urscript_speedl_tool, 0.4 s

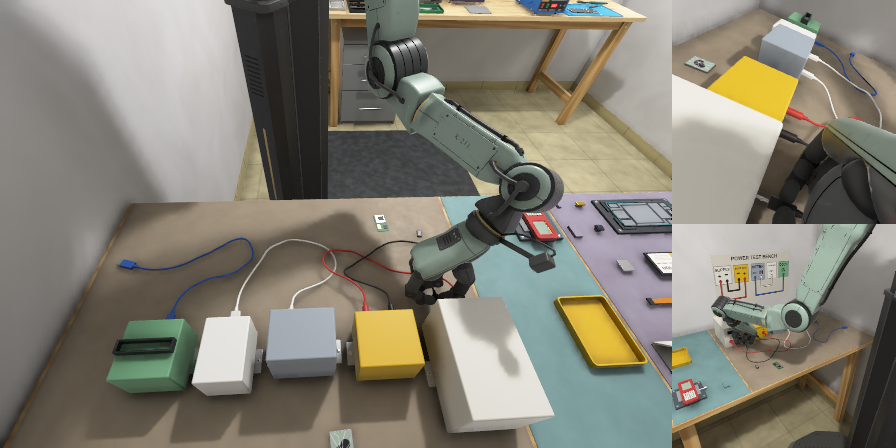R 203 541 270, 13 97 -22, -99 14 4, 0, tips 22 42 128, 25 66 130, 8 54 76, -13 51 67. Base. Camera 564, 2 76 65, 100 -3 0

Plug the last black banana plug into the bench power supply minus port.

speedl(in_tool([0.013, -0.004, 0.003, 0.00, 0.00, 0.00]), a=5)
rq_move(255)
set_thumb([0.000, 0.000, 0.000])
set_index([0.000, 0.000, 0.000])
set_middle([0.000, 0.000, 0.000])
set_ring([0.000, 0.000, 0.000])
set_base([0.000, 0.000, 0.000])
